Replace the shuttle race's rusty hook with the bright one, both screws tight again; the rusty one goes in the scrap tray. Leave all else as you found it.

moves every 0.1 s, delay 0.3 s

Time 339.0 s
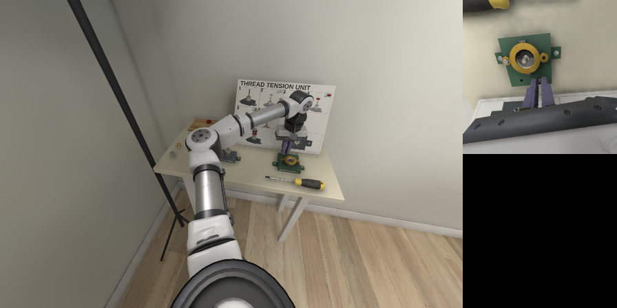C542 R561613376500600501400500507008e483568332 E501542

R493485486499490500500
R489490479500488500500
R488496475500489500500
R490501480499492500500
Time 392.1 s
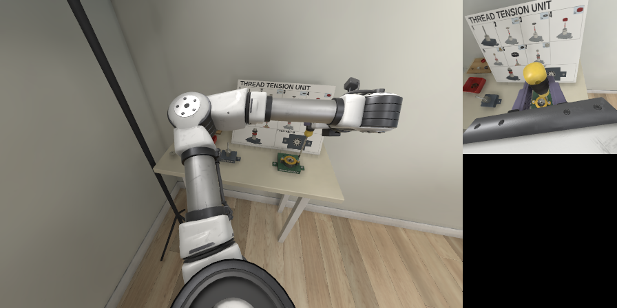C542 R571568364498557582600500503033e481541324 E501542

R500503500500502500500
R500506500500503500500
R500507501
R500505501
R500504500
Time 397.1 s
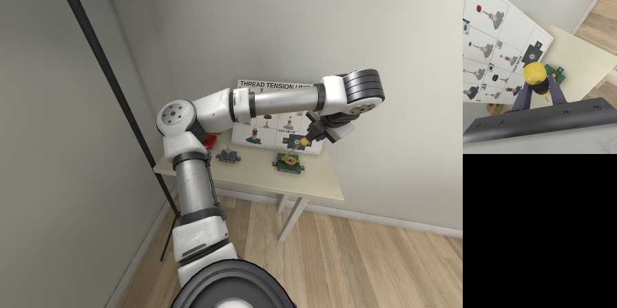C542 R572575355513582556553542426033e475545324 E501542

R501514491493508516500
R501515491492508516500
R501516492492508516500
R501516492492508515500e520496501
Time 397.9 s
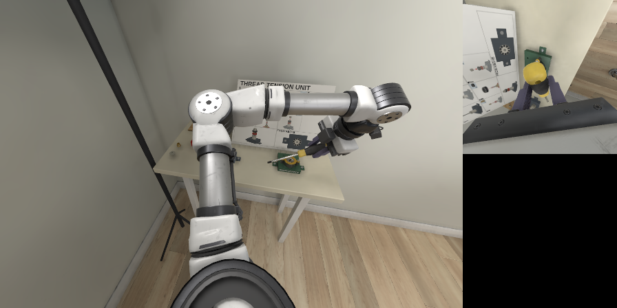C542 R572587348482590539513541410033e491541326 E501542

R503523490489508514500
R503525489489508513500e522509503
R503529488488508512500e523504500
R503533489487508512500e523508501
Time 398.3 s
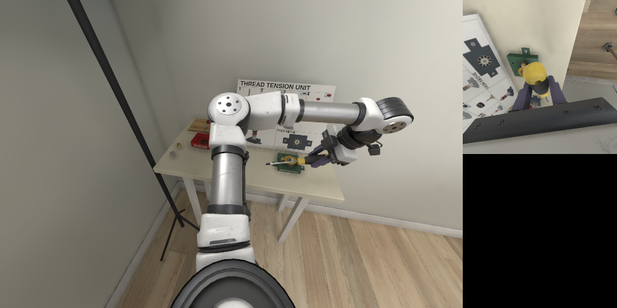C542 R573596344467590528494528404033e501543328 E501542

R503535489488507511500e523512502
R502532492491505507500e517512502
R501526496495503504500e510505500
R500516499e505499499
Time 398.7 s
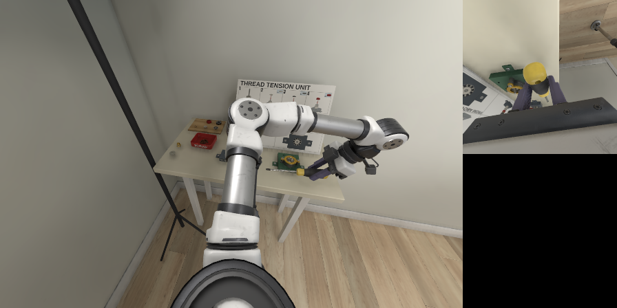C542 R574611343453587517479507403033e510549332 E501542

R500509500500500500511e503494498
hold
hold
hold
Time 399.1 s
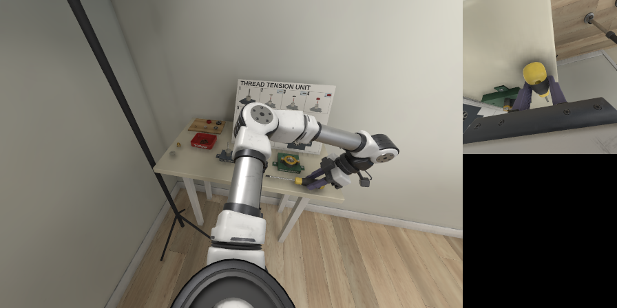C542 R575618338449585513475500403033e516549329 E501542

hold
hold
hold
hold
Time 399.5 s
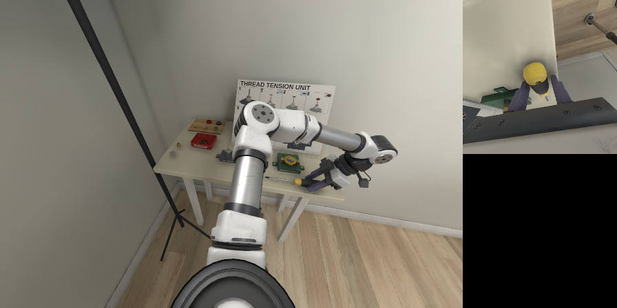C542 R575619338449585513475500403044e516548328 E501542

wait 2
R500496500
R500489500500500500503
R499478500
R497469497500500500509
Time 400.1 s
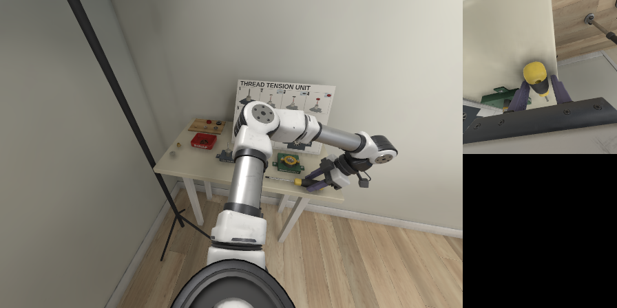C542 R575619338449585513475500403044e516548328 E501542

R491464489
R484462481500500500507
R480463475
R479464474
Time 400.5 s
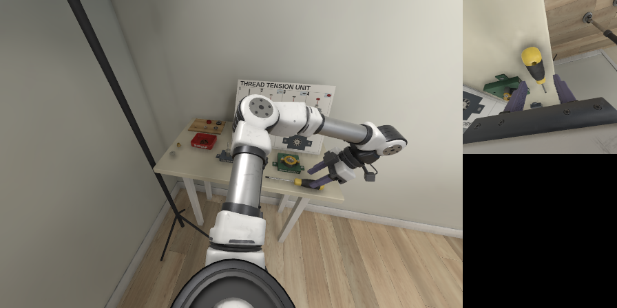C542 R574609337449585513475500403053e515544327 E501542

R481466476
R483469479
R487477484
R492486490
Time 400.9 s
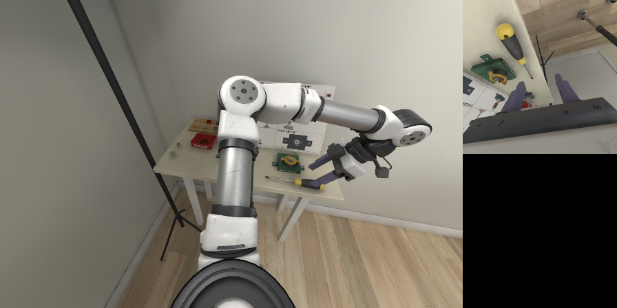C542 R566593327449585513475501403060e506533323 E501542

R496494496
hold
hold
hold
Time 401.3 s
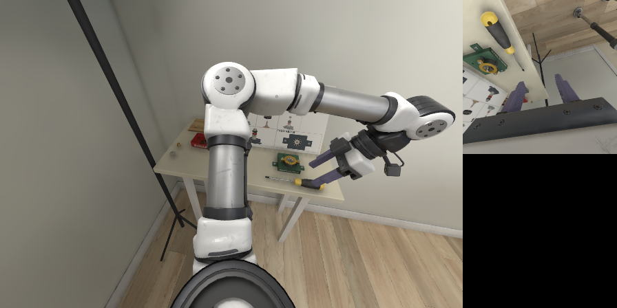C542 R561584321449585513475500403060e501527319 E501542

hold
hold
hold
hold
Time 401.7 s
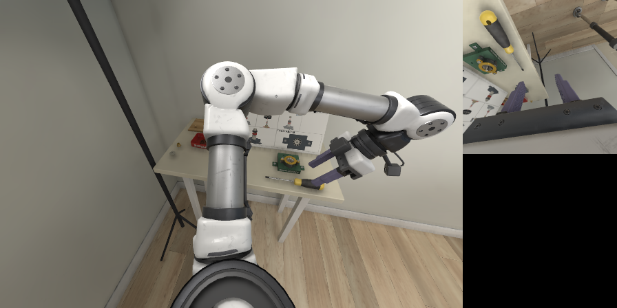C542 R561584321449585513475500403060e500527319 E501542

hold
hold
hold
hold
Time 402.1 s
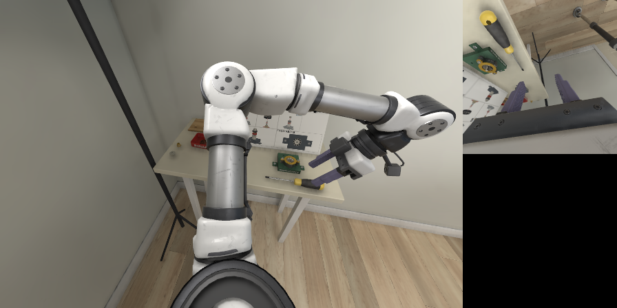C542 R561584321449585513475500403060e500527319 E501542

done
